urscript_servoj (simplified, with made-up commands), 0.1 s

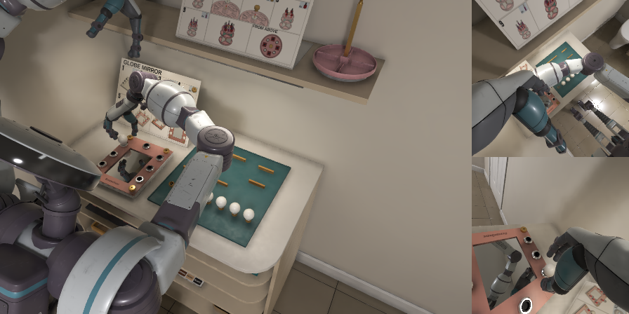R joints 119 -2 -86 68 116 -72 -59, 671 325 112, 1 0 -100, -56 83 0, 54, tips 21 20 153, 33 95 154, 9 95 154. L joints 162 39 -88 82 132 -115 45, 574 155 588, -68 0 -74, -71 27 65, 119, tips 21 14 152, 30 -130 154, 6 -130 154. Torso joints 357. Base. Camera -89 -512 1017, 65 28 -70, 42 -91 3
right: servoj([2.0829, -0.0308, -1.4979, 1.1839, 2.0265, -1.2488, -1.0310])
right: rq_move(139)
right: set_thumb([0.021, 0.020, 0.153])
right: set_index([0.033, 0.095, 0.154])
right: set_middle([0.009, 0.095, 0.154])
left: servoj([2.8323, 0.6796, -1.5426, 1.4388, 2.3077, -2.0056, 0.7930])
left: rq_move(0)
left: set_thumb([0.021, 0.014, 0.152])
left: set_index([0.030, -0.130, 0.154])
left: set_middle([0.006, -0.130, 0.154])
set_torso([0.357])
set_base([0.000, 0.000, 0.0000])

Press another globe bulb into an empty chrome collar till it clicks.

right: servoj([2.0780, 0.0824, -1.4914, 1.3290, 2.0270, -1.2502, -1.0022])
right: rq_move(138)
right: set_thumb([0.021, 0.021, 0.153])
right: set_index([0.033, 0.096, 0.154])
left: servoj([2.8307, 0.6808, -1.5432, 1.4409, 2.3069, -2.0045, 0.7925])
set_torso([0.358])
set_base([0.000, 0.000, -0.0005])
